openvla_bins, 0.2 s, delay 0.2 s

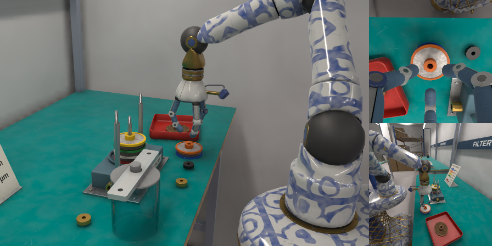R 16 17 1045, -4 93 36, -69 23 -68, 40, tips 0 -28 146, 24 14 147, -24 14 146. Base. Camera 475, 5 -93 -36

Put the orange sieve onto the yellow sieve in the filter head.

128 133 129 128 128 128 72 128 128 128 128 128 128 128 128 128 128 128 128
